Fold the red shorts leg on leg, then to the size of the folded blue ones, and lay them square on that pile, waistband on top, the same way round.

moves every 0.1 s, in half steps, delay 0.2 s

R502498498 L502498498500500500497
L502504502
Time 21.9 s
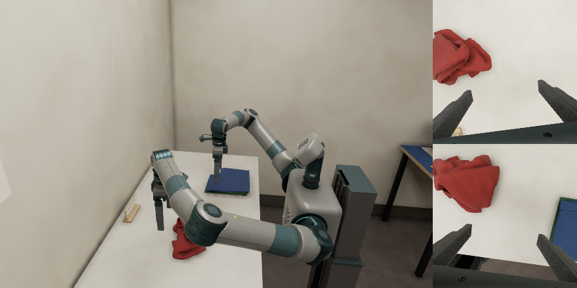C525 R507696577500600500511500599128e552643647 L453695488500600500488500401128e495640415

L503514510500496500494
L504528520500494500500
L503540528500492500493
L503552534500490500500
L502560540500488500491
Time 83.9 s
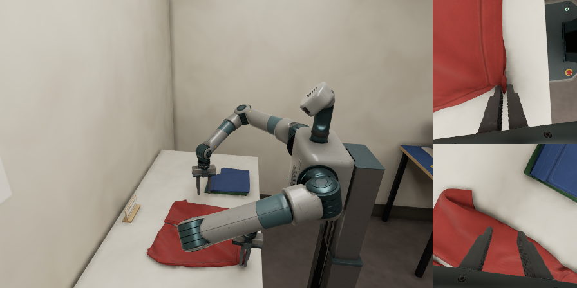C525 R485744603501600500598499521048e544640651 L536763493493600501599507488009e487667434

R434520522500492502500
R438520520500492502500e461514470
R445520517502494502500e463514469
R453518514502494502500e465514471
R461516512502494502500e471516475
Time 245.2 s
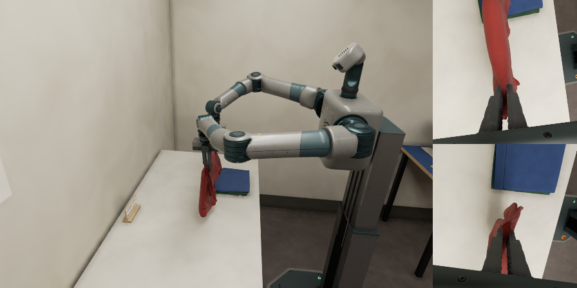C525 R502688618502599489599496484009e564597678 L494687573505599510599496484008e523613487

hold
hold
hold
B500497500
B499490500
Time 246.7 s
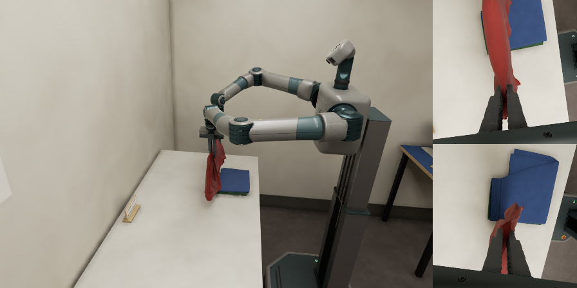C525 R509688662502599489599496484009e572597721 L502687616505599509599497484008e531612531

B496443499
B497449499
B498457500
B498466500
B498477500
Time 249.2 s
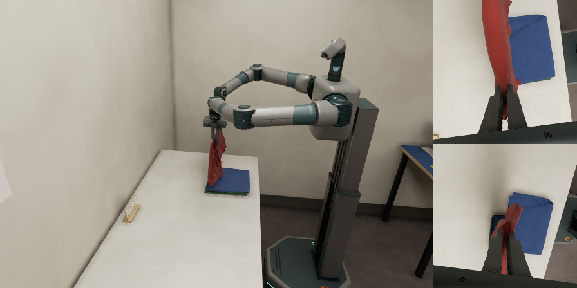C525 R511689697500599489599499485009e576598754 L503688651502600509599499484008e537613567

R464500499501498508500 L468500499501498508500
R462500500503498508500 L468500499501498508500
R462500500503498508500 L466500497501496508500
R462500498503498508500 L466500497
R464500497501496508500 L468500497503496506500
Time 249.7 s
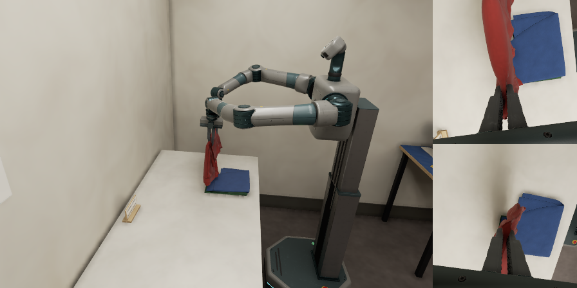C525 R502690697495599490599504486009e573599751 L496689651497599510599505486008e537613569

R466500499 L470500497503498506500
R468500501501498506500 L472500497503498508500
R472500499501498506500 L476500498
R476500498 L478500498501498506500
R480500498501498506500 L482500498
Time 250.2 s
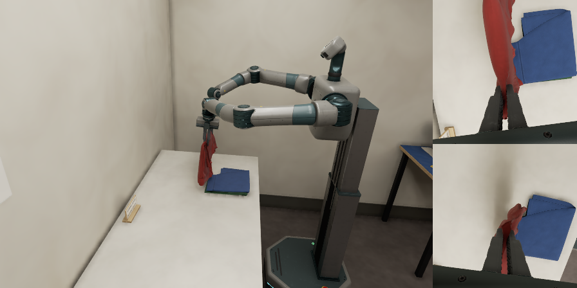C525 R495690697491599490599508488008e571601748 L489689651493599511599509488008e537613570

R486498499 L486498497500498504500
R492498499
hold
hold
hold
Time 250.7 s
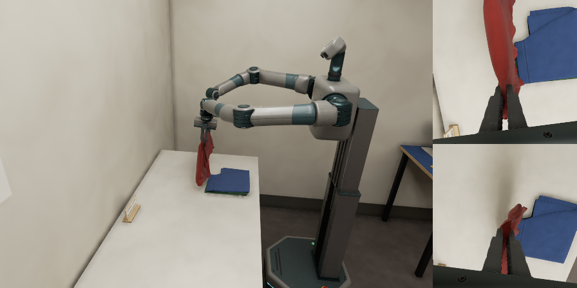C525 R491691697489599490599510489008e570602747 L486690651491599511599510489008e537613571

hold
hold
hold
hold
hold
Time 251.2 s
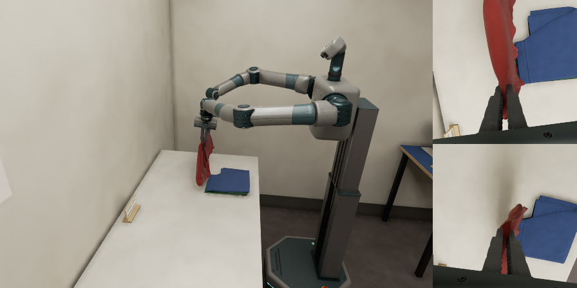C525 R491691698489599491599510489008e570602746 L486690651491599511599511489008e537613571

hold
hold
hold
hold
hold
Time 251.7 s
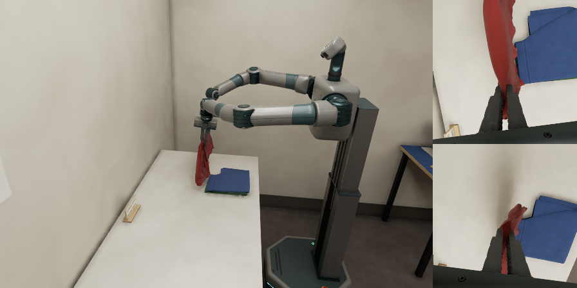C525 R491691697489599491599510489008e570602746 L486690651491599511599511489008e537613571

R504502498 L502502498
R504508500 L504508498
R504514500 L504516500
R504518500 L506520499
R506522499 L506522499
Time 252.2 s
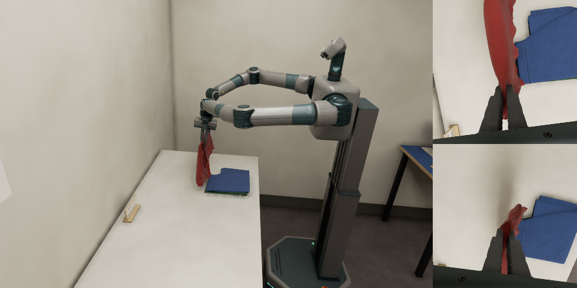C525 R491692698489599491599510489008e570602746 L486691652491599511599511489008e537614571

R508524499 L508524499
R510526499 L510526499
R512526499e495510494 L512528499500500502500
R516528498500500502500e498512496 L514528497e502520504
R518528496 L518530494
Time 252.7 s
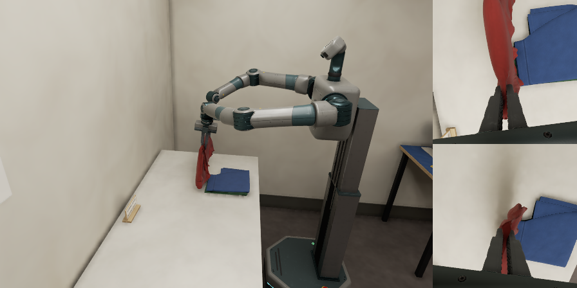C525 R492697698489599491599510489008e570605747 L487696652491599511599511489008e538617572

R524528496 L524528494500500502500
R529532493500500502500 L529532493500500504500
R535532493500500504500 L533532493
R539532492 L537532492500500504500
R541530492 L541532492
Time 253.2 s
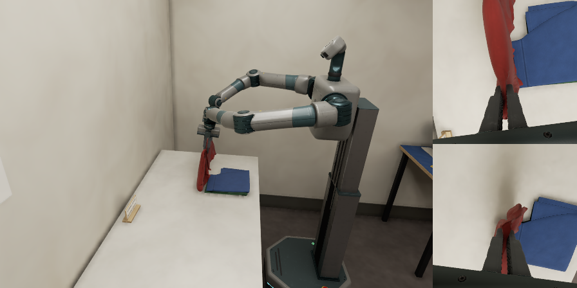C525 R497705698488599491599511489008e572607749 L491704652489599511599513489008e538621569

R544532494500500502500 L544532494500500502500
R544532494500500504500 L543534492500500502500
R544534494 L541534492500500504500
R544534494 L541534492
R544534494500500504500 L544534494500500504500
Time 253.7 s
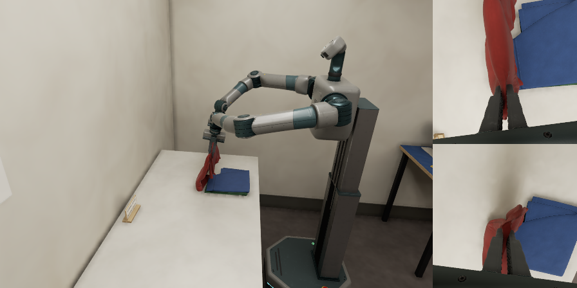C525 R505712697485599491598514488008e575610752 L499711651487598511598514489008e539624565

R545534492 L545536492500500504500
R547532492500500504500 L545536492500500504500
R547532492500500504500 L545534492500500504500
R548532493500500504500 L547534492500500504500
R548534493500498504500 L547534492500500504500
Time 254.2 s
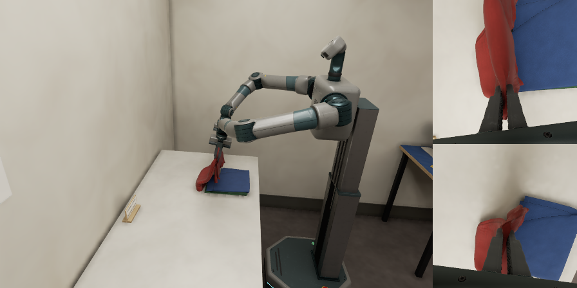C525 R513719696483598491598516489008e578613756 L507718650484598511598517489008e540629562

R547532492500498504500e509516507 L548534493500500504500
R549532491500500504500 L548532493502500504500
R550532493500500504500 L548534493500500504500
R550532493500500504500 L547532492500500504500
R548532493500500504500 L547532492500500504500
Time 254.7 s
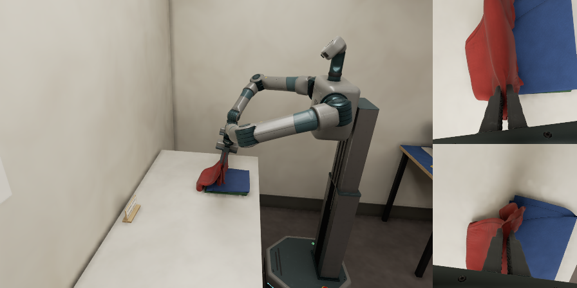C525 R522726695481598492598519489008e580616758 L516725649482598512597520489008e541633560

R546532494501500506500 L547532492500500504500
R545530492501500506500 L545532492501500506500
R543528492501500506500 L543530492501500506500
R543528492501500506500 L543530492501500506500
R544526494 L541528492
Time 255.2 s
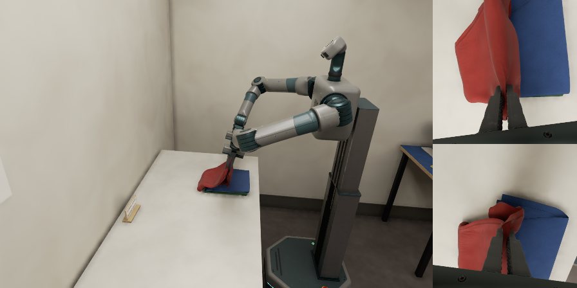C525 R532733694477597492597522489008e585623761 L526733647478597512597523489008e543639559

R544526494500500504500 L541526492500500504500
R542524494500500504500e512526503 L539526492500500504500
R540524494501500506500e510524501 L540524494501500506500
R538522494 L538522494
R538522494500500504500 L536522495500500504500
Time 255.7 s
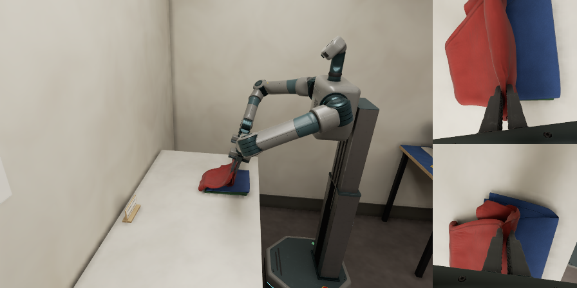C525 R540739693474596492596525489008e588628763 L533738646475596512596526489008e545645558

R534520495500500504500 L534520495500500504500e508518501
R533518493500500504500 L532518495500500504500e508518501
R529516493500500504500 L530516495500500504500e508518501
R528514495500500504500 L529516493500500504500e508518501
R526512496 L526514494e506514501
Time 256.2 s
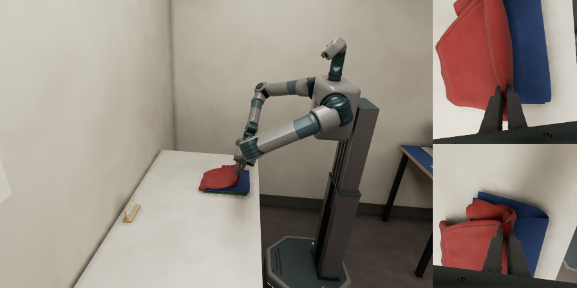C525 R546743692471595493595528489008e591633764 L540743646472595513595529489008e547649558

R524510496500500504500 L524512496500500504500
R522508496 L522510496
R518506496 L518508496
R512502497 L514504497
hold
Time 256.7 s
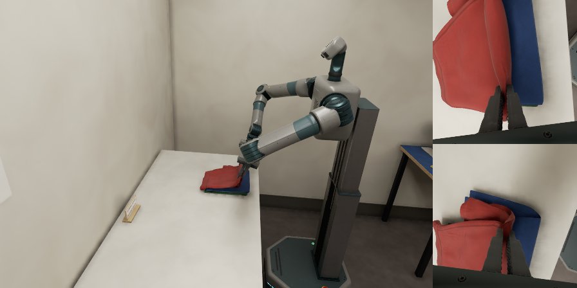C525 R550746692469595493595530489008e593636764 L544746645471595513594531489008e548652559

L504498498
hold
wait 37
R506500497502500502500 L506500497502500502500
R510500497 L510500497
R514502497500500504500 L514502497
